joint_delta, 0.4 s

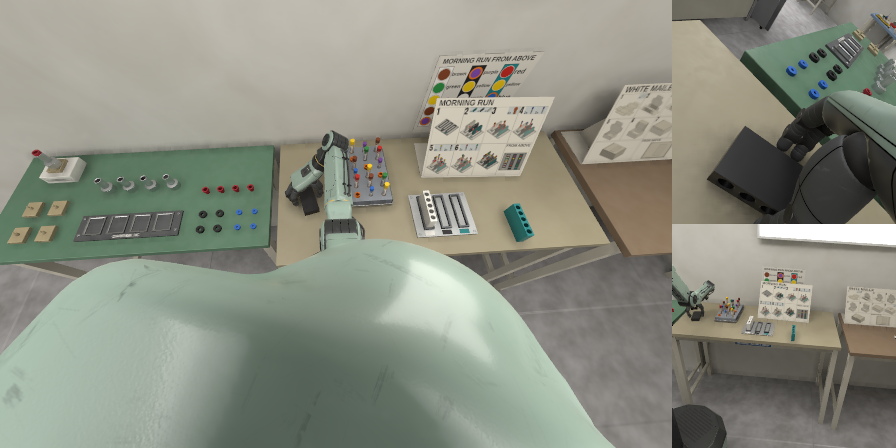R joints -28 32 59 36 -100 -102, 501 354 24, 0 0 -100, -69 72 0, 76, tips 19 8 149, 31 104 150, 8 103 150, -14 48 80. Torso joints 745. Base. Camera 86 27 853, 39 19 -90, 44 -90 0

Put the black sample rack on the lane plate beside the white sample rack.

R500500501500500500474t500514500i500485500m500485500r500500500
